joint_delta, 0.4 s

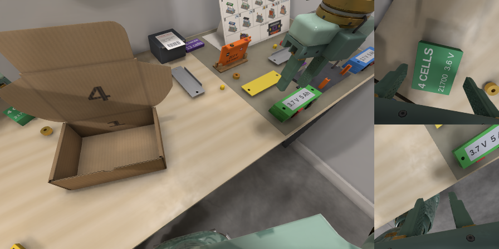R joints 154 65 -118 126 152 -113 93, 411 -290 183, -2 1 -100, 0 -100 -1, 40. L joints 114 45 -106 59 132 -101 1, 643 412 52, 0 0 -100, -68 -74 0, 93. Torso joints 186. Base. Camera 207 -16 406, 55 -12 -82, -22 -98 0

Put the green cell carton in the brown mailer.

L458495507489470544480494 B500500500
